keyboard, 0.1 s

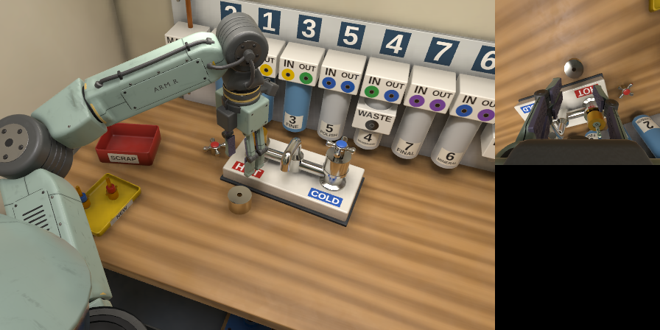R -6 554 558, 0 100 0, -71 0 71, 54. Camera 689, 1 72 69, 100 -1 0

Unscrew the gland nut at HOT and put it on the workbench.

> d6 r11 w18
